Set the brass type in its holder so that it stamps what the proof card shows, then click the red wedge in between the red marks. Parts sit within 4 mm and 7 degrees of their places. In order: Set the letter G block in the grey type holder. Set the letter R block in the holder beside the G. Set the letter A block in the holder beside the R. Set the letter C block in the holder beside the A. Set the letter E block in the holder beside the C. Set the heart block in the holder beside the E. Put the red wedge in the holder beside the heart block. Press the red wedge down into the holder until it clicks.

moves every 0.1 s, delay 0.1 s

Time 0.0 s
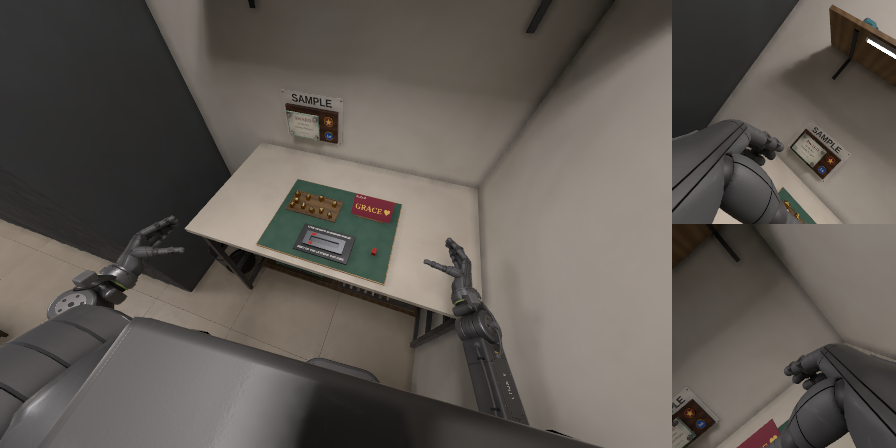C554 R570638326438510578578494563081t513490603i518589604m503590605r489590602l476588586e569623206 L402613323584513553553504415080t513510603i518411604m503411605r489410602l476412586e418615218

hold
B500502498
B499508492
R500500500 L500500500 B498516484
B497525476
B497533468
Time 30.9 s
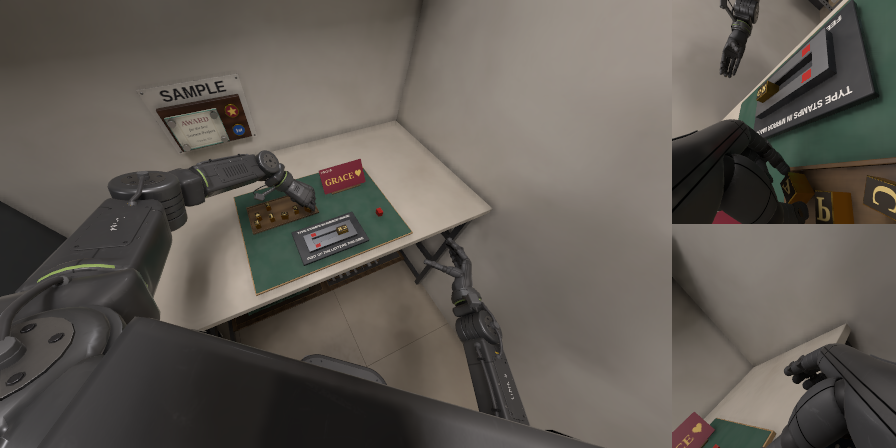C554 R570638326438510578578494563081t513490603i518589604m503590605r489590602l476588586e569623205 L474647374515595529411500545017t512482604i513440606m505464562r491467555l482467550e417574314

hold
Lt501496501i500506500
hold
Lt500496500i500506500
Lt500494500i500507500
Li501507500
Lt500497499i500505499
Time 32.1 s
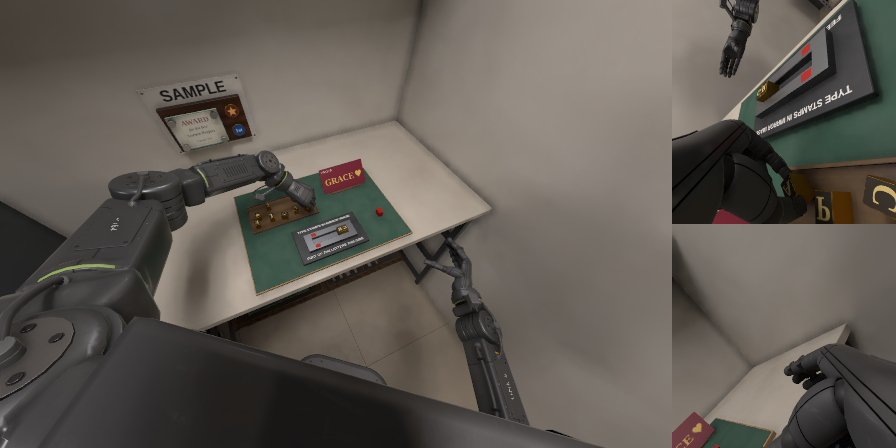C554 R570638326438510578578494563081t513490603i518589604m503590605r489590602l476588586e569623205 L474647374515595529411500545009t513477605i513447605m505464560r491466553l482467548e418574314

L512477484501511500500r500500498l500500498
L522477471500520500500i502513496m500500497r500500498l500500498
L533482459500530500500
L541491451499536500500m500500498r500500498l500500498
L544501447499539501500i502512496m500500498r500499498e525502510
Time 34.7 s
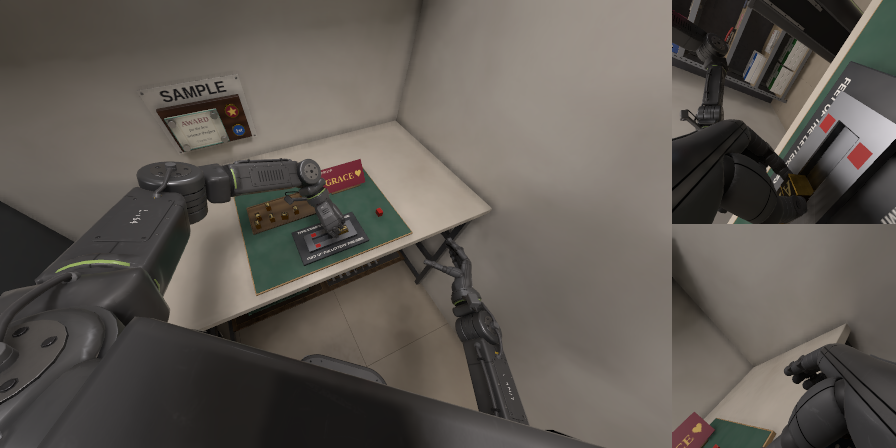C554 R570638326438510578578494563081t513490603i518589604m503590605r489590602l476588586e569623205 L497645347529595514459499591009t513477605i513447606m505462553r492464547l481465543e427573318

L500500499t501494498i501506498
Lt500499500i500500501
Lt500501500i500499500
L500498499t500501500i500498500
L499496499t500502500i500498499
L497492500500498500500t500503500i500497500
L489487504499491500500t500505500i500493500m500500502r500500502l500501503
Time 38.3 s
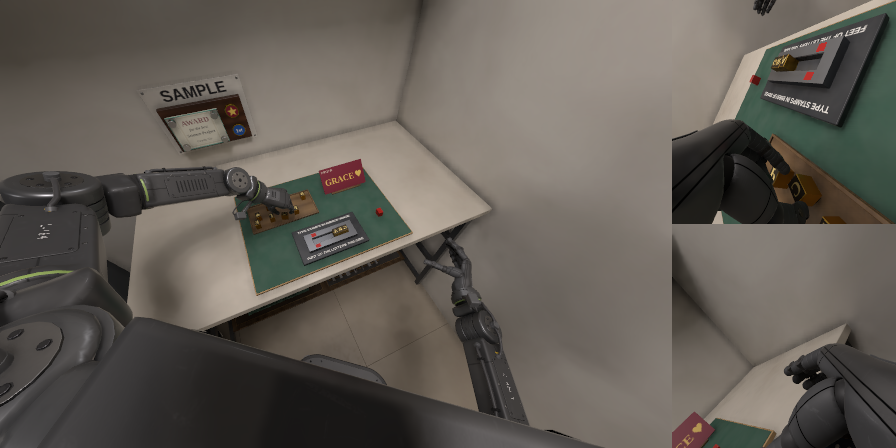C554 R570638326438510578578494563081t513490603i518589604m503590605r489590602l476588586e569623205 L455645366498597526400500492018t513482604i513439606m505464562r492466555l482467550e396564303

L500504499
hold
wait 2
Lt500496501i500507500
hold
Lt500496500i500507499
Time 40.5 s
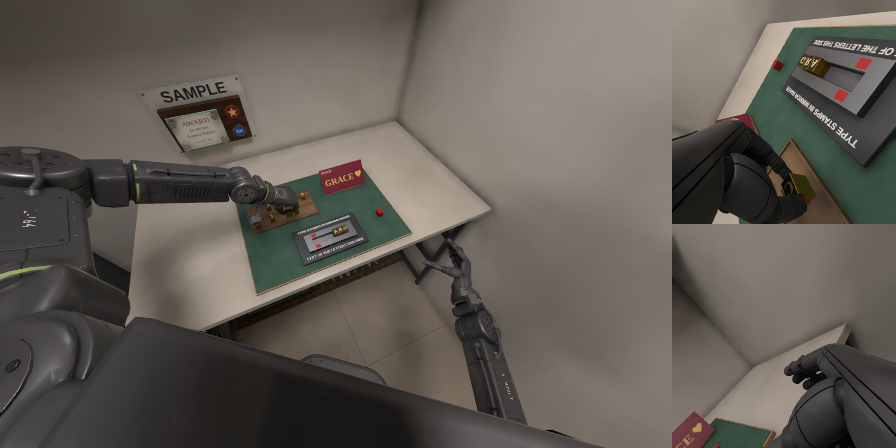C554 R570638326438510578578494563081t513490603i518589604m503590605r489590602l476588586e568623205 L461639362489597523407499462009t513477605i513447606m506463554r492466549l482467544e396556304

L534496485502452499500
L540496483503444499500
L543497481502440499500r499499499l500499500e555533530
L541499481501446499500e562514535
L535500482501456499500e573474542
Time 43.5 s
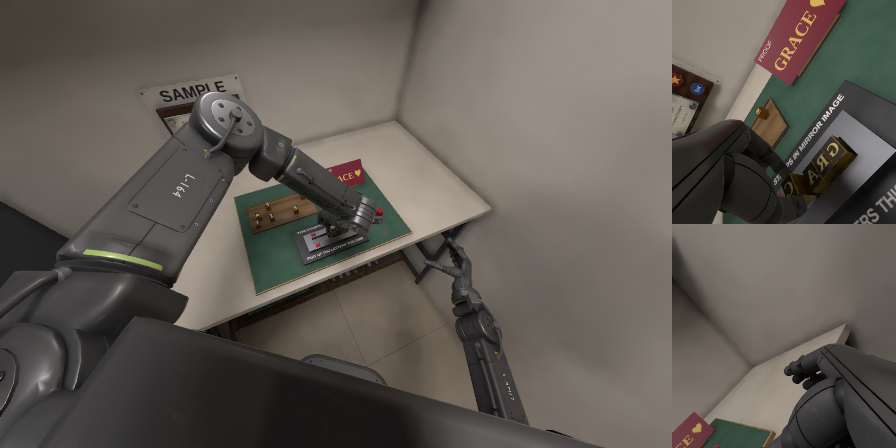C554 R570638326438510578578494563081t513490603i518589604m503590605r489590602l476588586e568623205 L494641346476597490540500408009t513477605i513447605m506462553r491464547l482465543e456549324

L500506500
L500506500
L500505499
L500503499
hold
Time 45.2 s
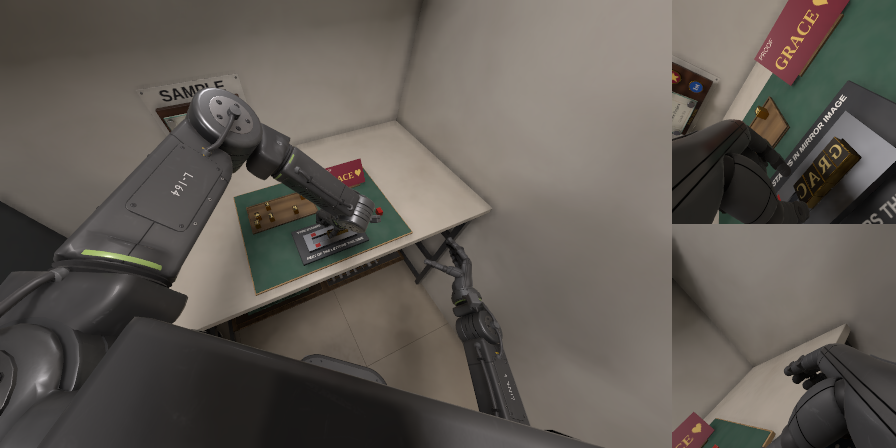C554 R570637326438510578578494563081t513490603i518589604m503590605r489590602l476588586e569623205 L492641347479597491540500409018t512482605i513440606m506463555r491465549l482466545e455546324

L441494508506500486500m500500504r500500502e425490494
L431497509507499483500m500500503r500500502l500500503e402506484
L425500509507499481500e388522469
L423500510508499481500r500500502e384531451
Re502501501 L423501510509500482500e395533436
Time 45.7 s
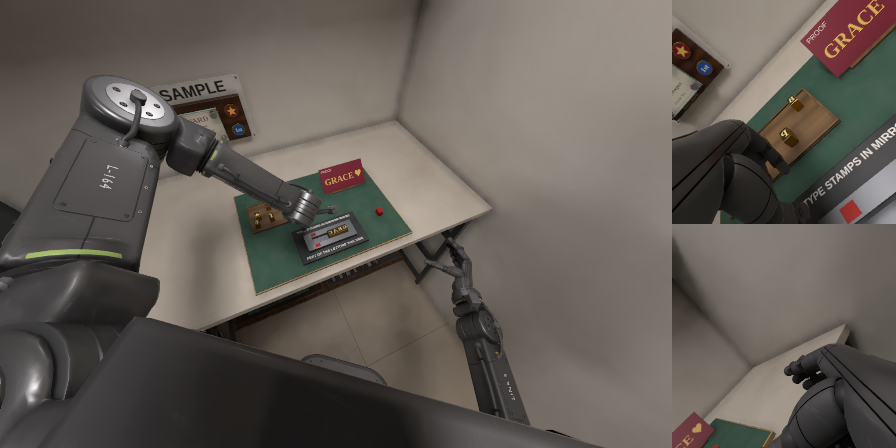C554 R570637326438510578578494563081t513490603i518589604m503590605r489590602l476588586e569623205 L468638351499600499541500409018t512482605i513439606m506463562r492466554l482467549e422544320

L425502510509499483500e412529429
L434504509508499485500e436524435
L444507507507499487500
L460508505505500491500
L474507504504500494500
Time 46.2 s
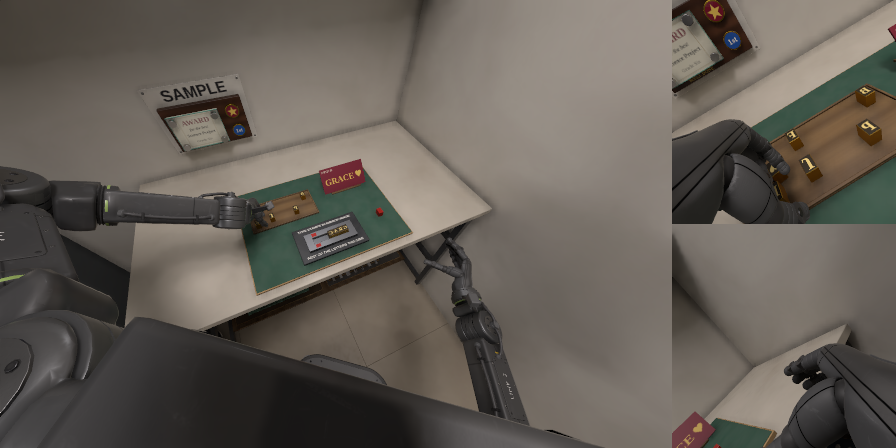C554 R570638326438510578578494563081t513490603i518589604m503590605r489590602l476588586e569623205 L440640356524596511541500409018t512482605i513439606m506463562r492466555l482467550e387556294

L487504502
hold
L499499499
hold
hold
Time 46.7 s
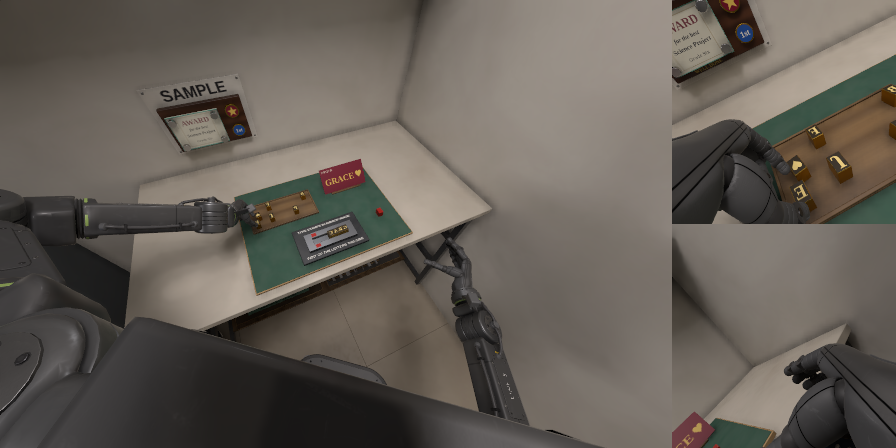C554 R570638326438510578578494563081t513490603i518589604m503590605r489590602l476588586e569623205 L433642357529595514541500409018t512482605i513439606m506463562r492466555l482467550e383557288

hold
hold
L502499499
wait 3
L501502498
L501505498
L501509498
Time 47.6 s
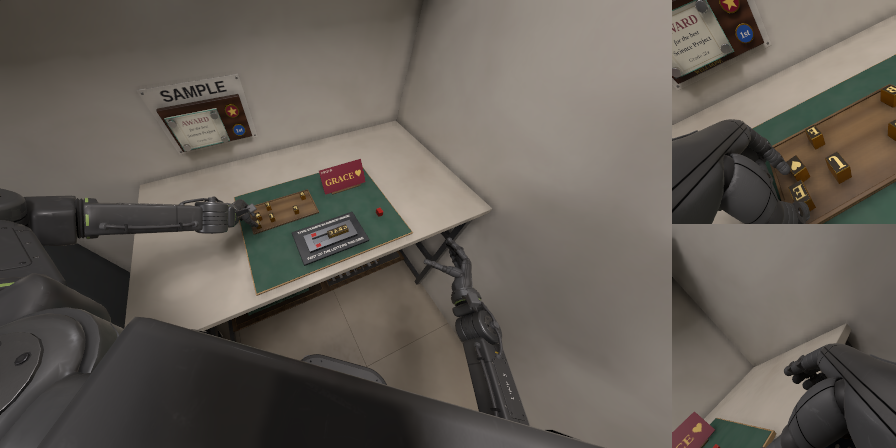C554 R570638326438510578578494563081t513490603i518589604m503590605r489590602l476588586e569623205 L433642357529595514541500409018t512482605i513439606m506463562r492466555l482467550e384557289

L501511499
L501510499
L501508499
hold
hold
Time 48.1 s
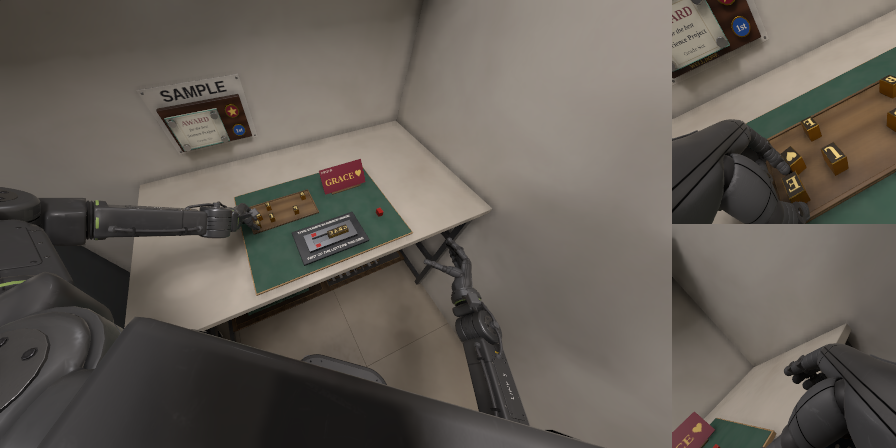C554 R570638326438510578578494563081t513490603i518589604m503590605r489590602l476588586e569623205 L434646357529595514541500409018t512482605i513439606m506463562r492466555l482467550e385559290

hold
Lt500496500i500505500
Lt500494500i500507500
Lt500494500i500507500
Lt500495500i500507500
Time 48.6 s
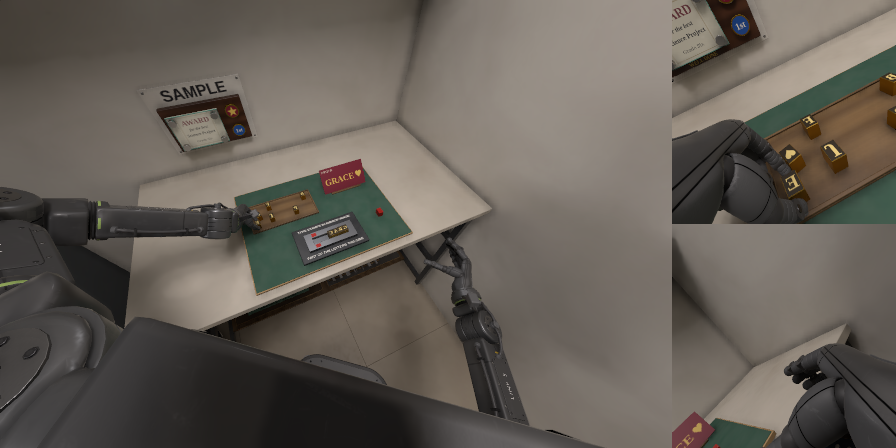C554 R570638326438510578578494563081t513490603i518589604m503590605r489590602l476588586e569623205 L433647357529595514541500409012t513478605i513444606m506463562r492466555l482467550e385559291

Lt500499499i500503499
Lt500495499i501507498
Lt501490497i502511496m500500498r500500498l500500498
L500499499500500499500t501488497i502511497m500500497l501500498
L500498499t501488497r500500498
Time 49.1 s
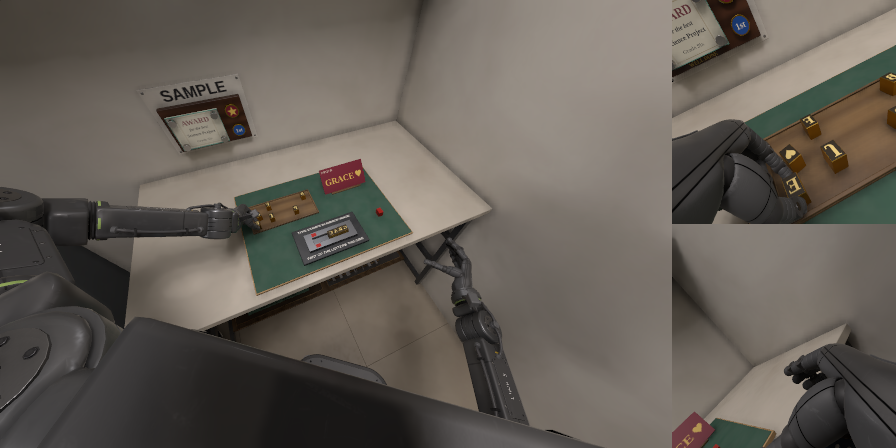C554 R570638326438510578578494563081t513490603i518589604m503590605r489590602l476588586e569623205 L433647357529595514541500409009t512477605i513447605m506463561r492466554l482467549e385559291

L500494499m500500497r500500498l501499498
L503488498499500500500i501511497r500500498
L510480497m500500497r500500498l500500498
L521476494
L537478491m500500497r500500498l500500498
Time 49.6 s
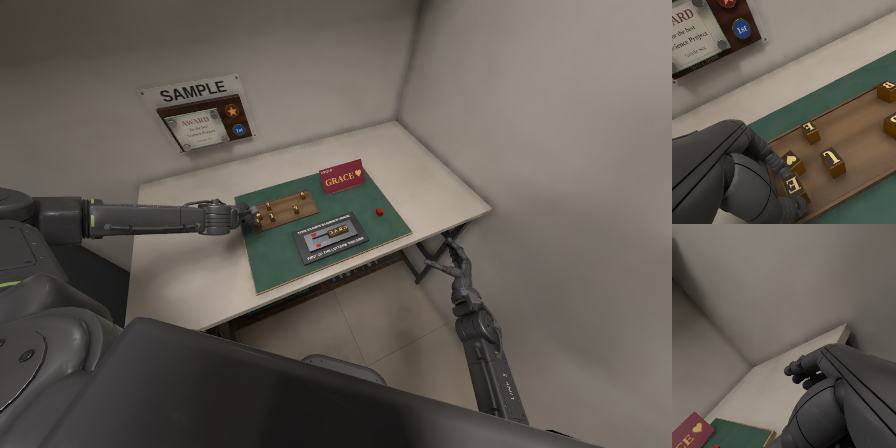C554 R570638326438510578578494563081t513490603i518589604m503590605r489590602l476588586e569623205 L435643356530595513541499409009t512477605i513447606m506463557r492466551l482466546e384558289

L551483487e517500523
L564490484500501500500e528503535
L572495483m500499498r500499498l500499498e537506542
L577499482e547513545
L577501481500501500500e552515543
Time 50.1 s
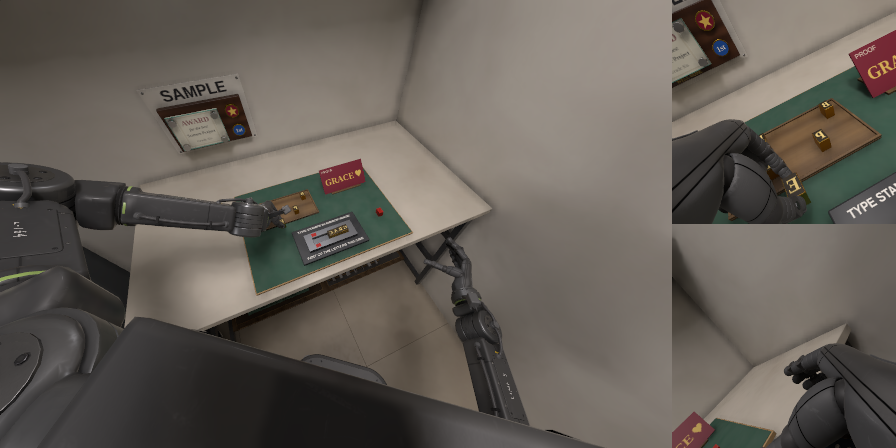C554 R570638326438510578578494563081t513490603i518589604m503590605r489590602l476588586e569623205 L459637351530595513541499409009t512477605i513447606m506462553r492465549l482466544e392558300

L570504482e553517537
L560506484t502488497r500499499e551515530
L544506488500501499500
L529505492
L515503495
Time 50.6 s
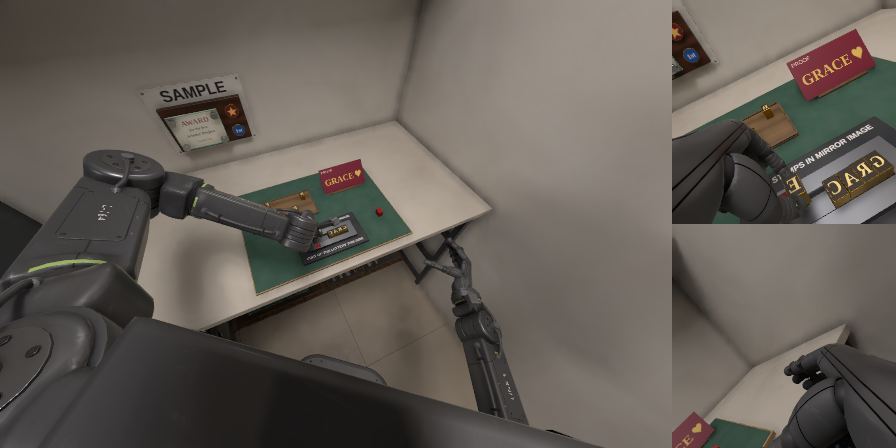C554 R570638326438510578578494563081t513490603i518589604m503590605r489590602l476588586e568623205 L485640344530595512540499408010t513477605i513447606m506462553r492464547l482465543e413565315

hold
hold
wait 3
L499499500
L498500500
hold
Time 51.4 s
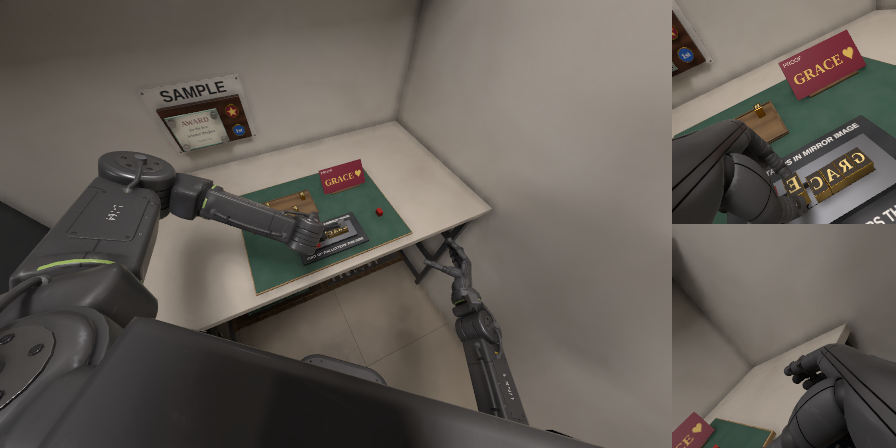C554 R570638326438510578578494563081t513490603i518589604m503590605r489590602l476588586e568623205 L488641344531594512540499408010t513477605i513447606m506462553r492464547l482465543e416566316

hold
hold
hold
L502500499501501500500
L504501499
L503502499
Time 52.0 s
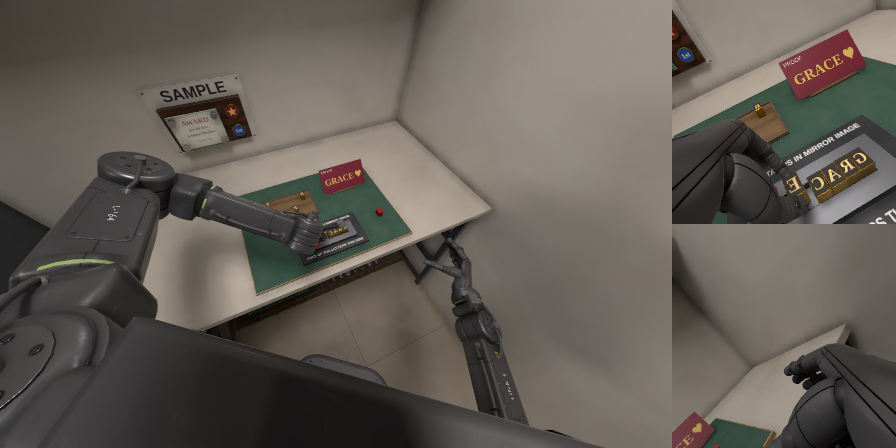C554 R570638326438510578578494563081t513490603i518589604m503590605r489590602l476588586e569623205 L488641344531594512539499408010t513477605i513447606m506462553r492464547l482465543e416567316

L502503499500501500500
L501505499
L501506499
L501506499
L501505499
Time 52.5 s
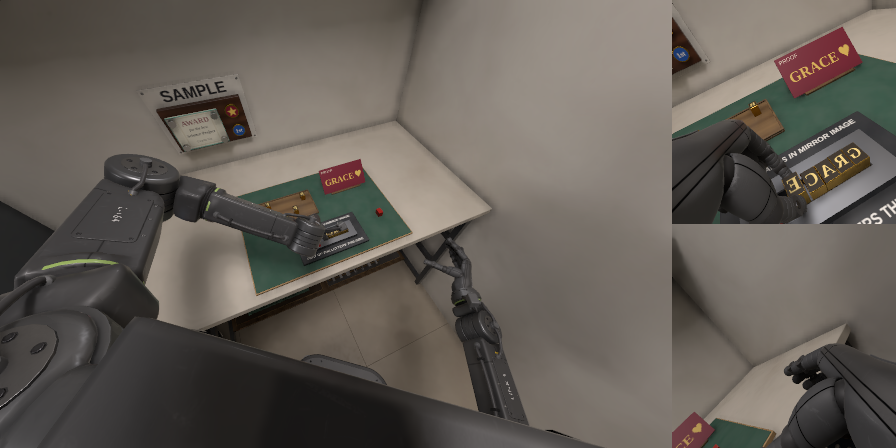C554 R570638326438510578578494563081t513490603i518589604m503590605r489590602l476588586e569623205 L489643344531594512538499408010t513477605i513447606m506462553r492464547l482465543e417568316

L500503499
hold
hold
Lt500489497
hold
Lt500492498i501509498
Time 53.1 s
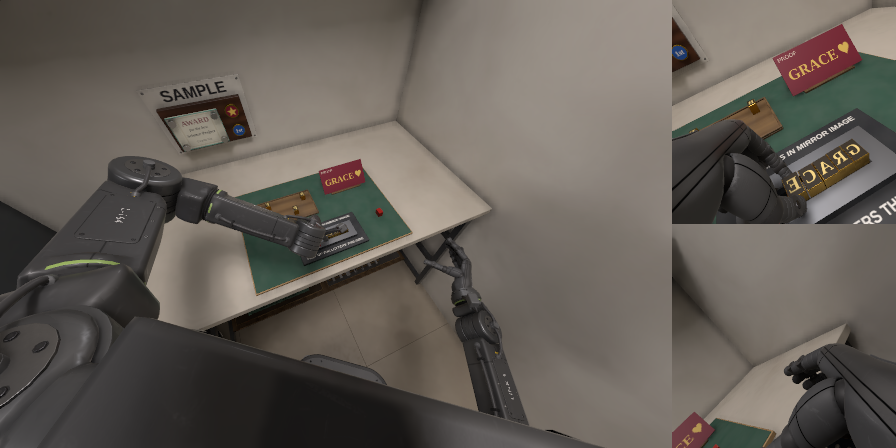C554 R570638326438510578578494563081t513490603i518589604m503590605r489590602l476588586e568623205 L489644344531594512538499408010t513477605i513447606m506462553r492464547l482465543e418569316

L500500499t501497499i501503499
Lt501501500i500499500
Lt501501500
L500498499t500502500i499498500
L500495500500500501500t500502500i500498500
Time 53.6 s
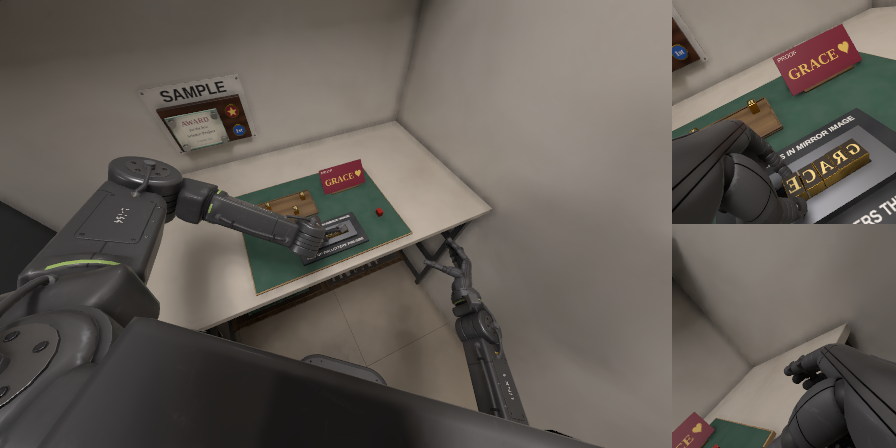C554 R570638326438510578578494563081t513490603i518589604m503590605r489590602l476588586e568623205 L489645344531594512538499408012t513478605i513445606m506462553r492464547l482465543e418569316

L498492500t500505500i500493500m500500501r500501501l500500501
L493488502500499503500i500495500m500499503r500501504l501502502
L485485505499499505500t500502500m500502506r500501503l500501504e493485500
L474486510497498508500m499502506r500501506l500501503e490481499
L463489515495497512500i500500499m499502506e485479497
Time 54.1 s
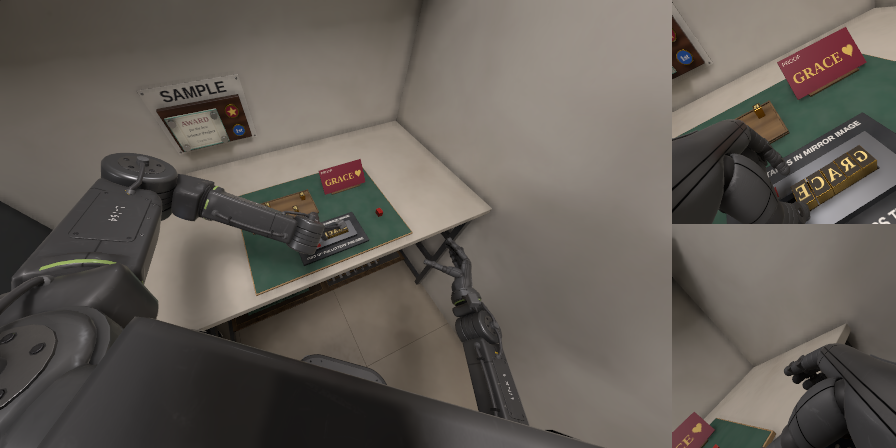C554 R570638326438510578578494563081t513490603i518589604m503590605r489590602l476588586e568623205 L487641345528595512539500408019t513483605i512439606m506462556r492465550l482467545e416566316

L451493520493495515500m500500502r500501504l500500501e484481495
L442496524491494518500m500500502l500500501e484482494
L437498526490494520500m500500502l500500501e486484494
L435499526490494521500m500500502l500500501e489487495
L435500526490494520500l501500503e492490496
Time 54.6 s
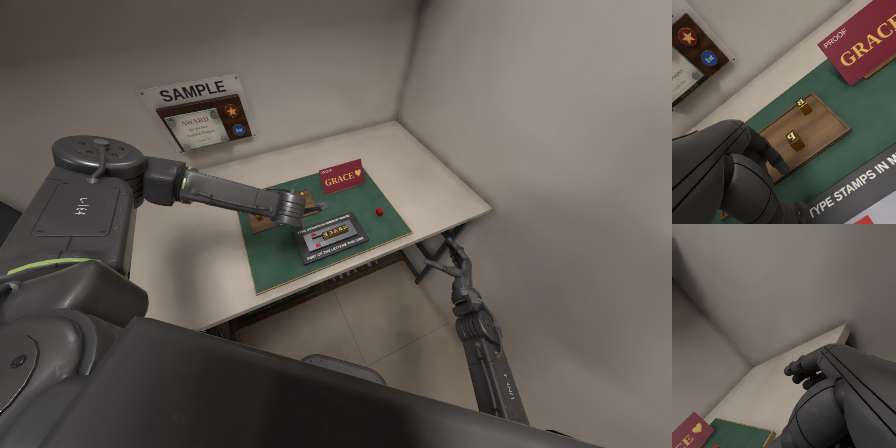C554 R570638326438510578578494563081t513490603i518589604m503590605r489590602l476588586e569623205 L465638353506600502545500411018t513482605i512439605m505464561r492467555l482467547e409558314

L438502525490494519500e496494498
L445504522491495517500e500499500
L455507518492496514500e505502503
L468508513494497511500
L479507508497498507500
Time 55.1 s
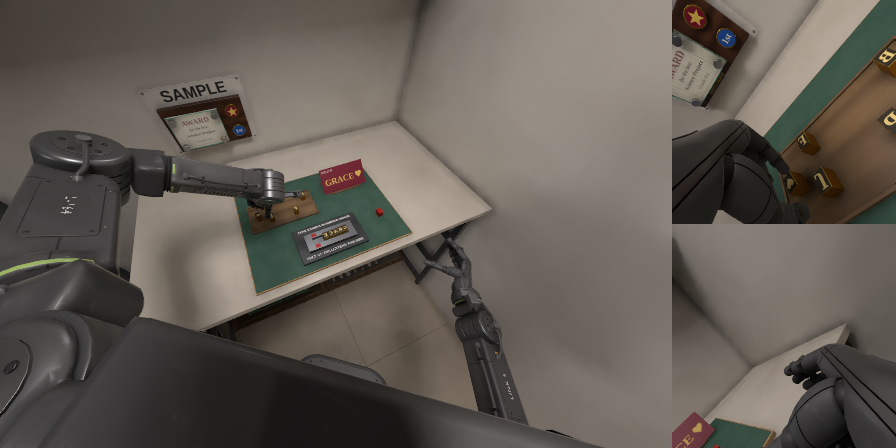C554 R570638326438510578578494563081t513490603i518589604m503590605r489590602l476588586e569623205 L439640363480597487552500414018t513482605i512439605m505464562r492467555l482467550e407556313

L489504504499499504500
hold
hold
hold
hold
hold
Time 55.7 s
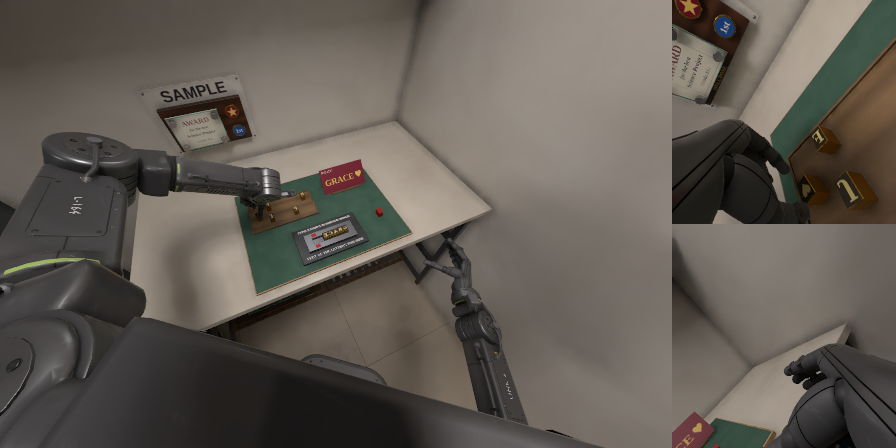C554 R570638326438510578578494563081t513490603i518589604m503590605r489590602l476588586e568623205 L433642366474595484553500415018t513482605i512439605m505464562r492467555l482467550e408557313

L501499499
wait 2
L501502499500496500500
L502505499500492500500
L502509499500491500500
L501511498500493500500
L500510498
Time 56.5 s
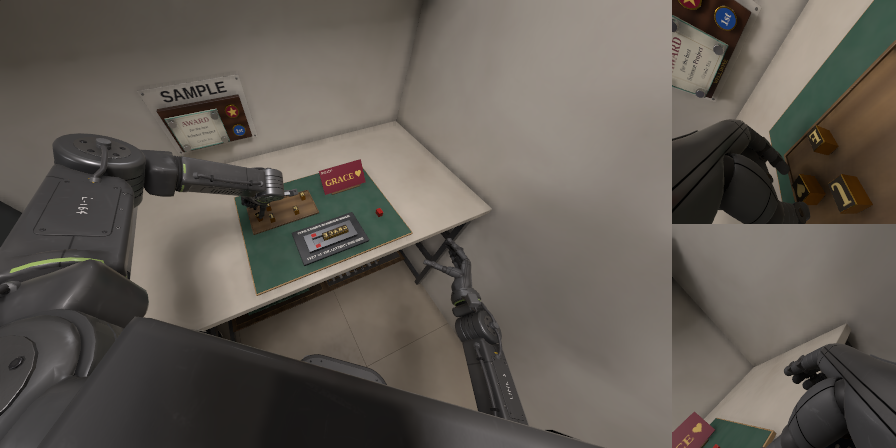C554 R570638326438510578578494563081t513490603i518589604m503590605r489590602l476588586e568623205 L434644366475595482559500419018t513482605i512439605m505464562r492467555l482467550e411558314

L500508499
hold
hold
L500500499
hold
hold
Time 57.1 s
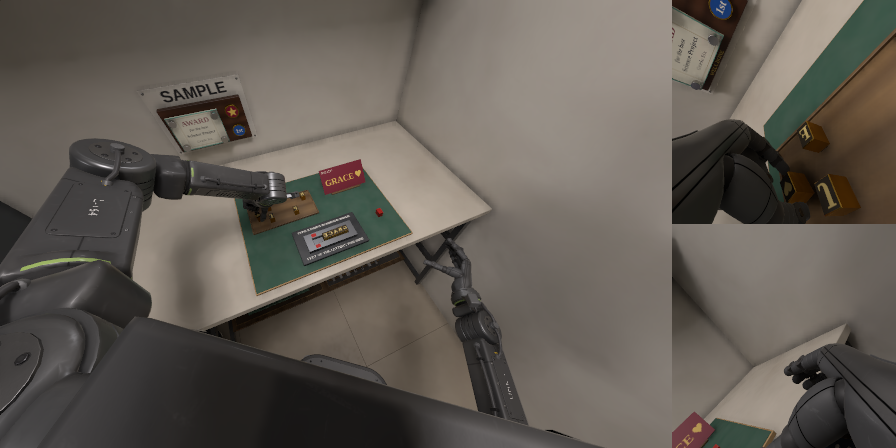C554 R570638326438510578578494563081t513490603i518589604m503590605r489590602l476588586e568623205 L434647366475595481561500421018t513482605i512439605m505464562r492467555l482467550e412561315

Lt500497500i500502500
Lt500495500i500504500
Lt500495500
Lt500495500i500504500
Lt500496500i500504500
Lt500496500i500504500
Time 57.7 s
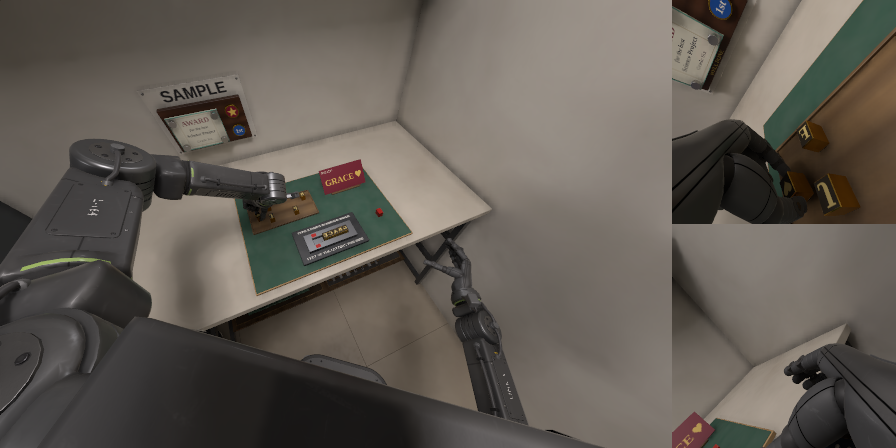C554 R570638326438510578578494563081t513490603i518589604m503590605r489590602l476588586e568623205 L434647366475595481561500421010t513477605i513443605m505464562r492467555l482467550e412561315

Lt500499500i500501500
Lt500495499i501505499m500500499l500500499
L500499499t501490497i502509497m500500497r500500498l500500498
Li502510497
L500498499t501489496i501511497m500500497r500500497l500500498
L500493499t501489497m500500497l501500498
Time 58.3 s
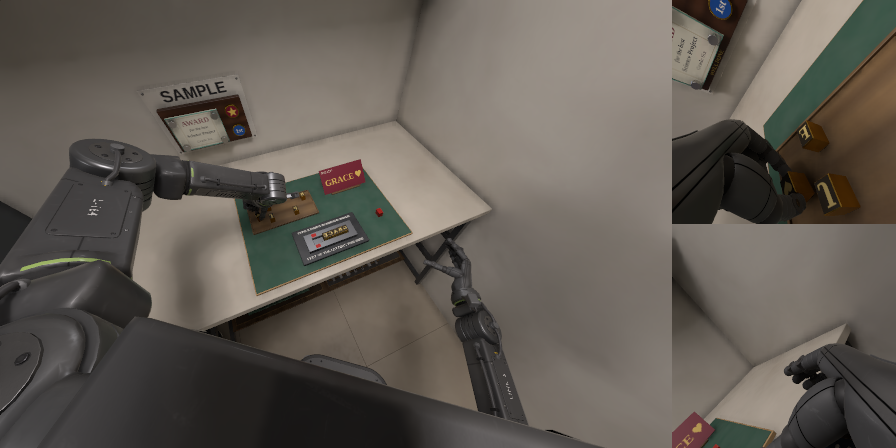C554 R570638326438510578578494563081t513490603i518589604m503590605r489590602l476588586e568623205 L434647365475595481561500421008t513475604i513445605m505464560r492467554l482467549e412561315

L500487499500501500500r500500498
L502480498500504500500m500500497r500500498l500500498
L505476497500508500500e490484496
L509477495500514500500m500500497r500500498l500500498e489484495
L512483493499520500500e490487495
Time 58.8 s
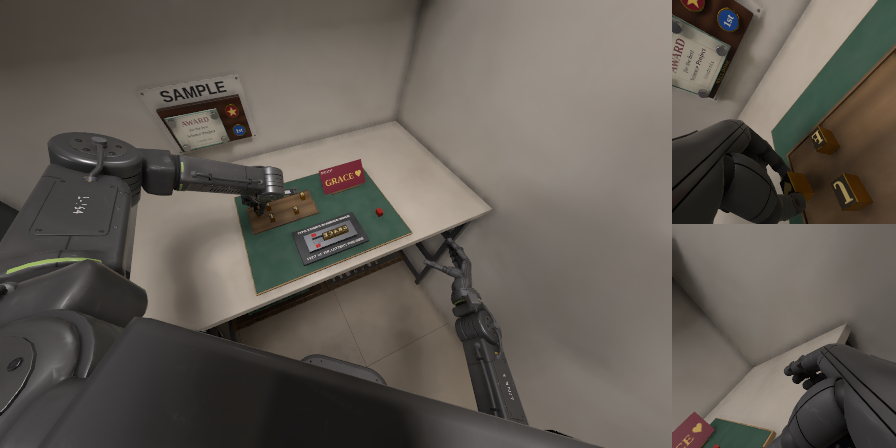C554 R570638326438510578578494563081t513490603i518589604m503590605r489590602l476588586e569623205 L435640365474595483557500418008t513475604i512445605m506464556r492467551l482467546e410557314

L516490491499528500500r500499498l500499498e488490493
L518496489500534500500m500499499e486493491
L522498487500542500500e480498486
L526499484500548499500e474506480
L529500482500555499500m500499499r499499499l500499499e471509476
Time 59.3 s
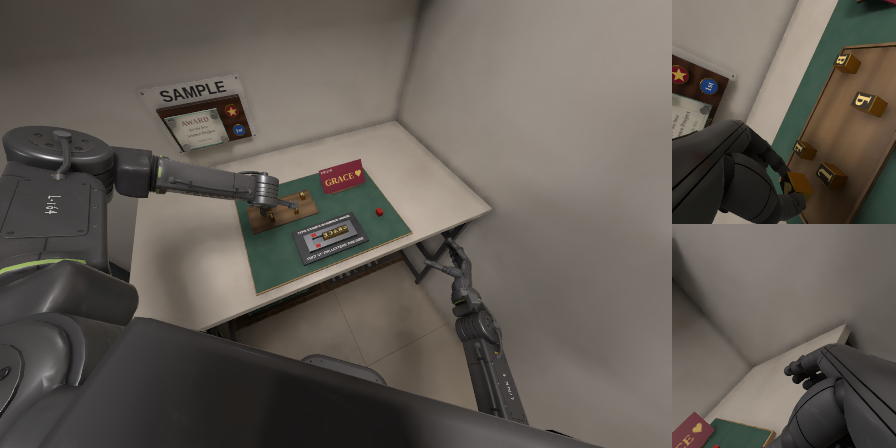C554 R570638326438510578578494563081t513490603i518589604m503590605r489590602l476588586e569623205 L442637362469595496512500401008t513474604i512445605m506463553r492466548l482466544e404553310

L531500481500560499500e473507476
L532499481500564500500e476505477
L533499480500565500500e482501482
L532499481500565499500e489497489
L531499482500562498500r500499499e500489501
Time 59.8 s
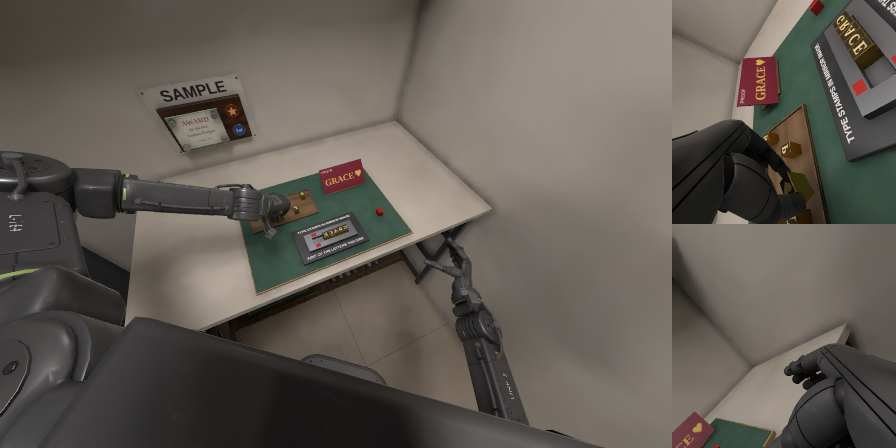C554 R570638326438510578578494563081t513490603i518589604m503590605r489590602l476588586e569623205 L456637355477595521429498430008t513474604i512445605m506462553r491465547l482465543e393555301

L524498487501549498500e508483510
Re499500501 L517498492501533498500e514478514
L511498495500522499500e516477515
L508499496500517499500e519476516
Re501501500 L507498497500515500500e517482513
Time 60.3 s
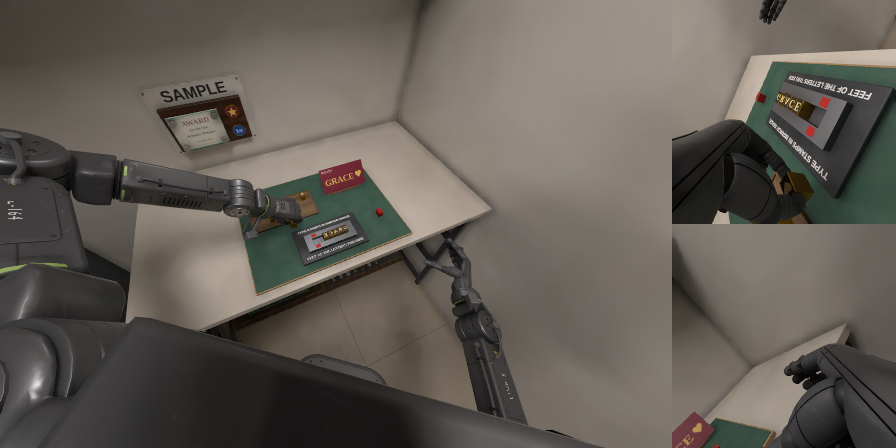C554 R570638326438510578578494563081t513490603i518589604m503590605r489590602l476588586e568623205 L465638350495595530401500484008t513474604i512445605m506462553r491464547l482465543e395549304

L507499497501515500500e509497507
L509499496500515500500e496517498
L509499495500516500500
L511499493500524500500
L518499490500539500500
